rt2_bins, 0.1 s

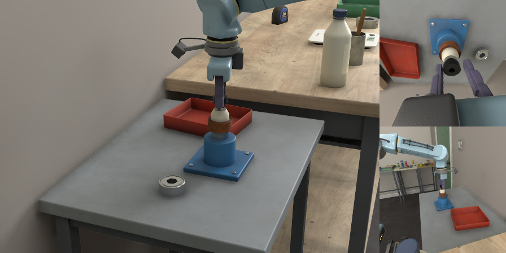R 612 184 156, 1 -1 -100, -25 97 -1, 37. Camera 262 1191 555, 35 -84 -41, -92 -38 -1

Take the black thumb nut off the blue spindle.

0 128 129 128 128 128 129 168
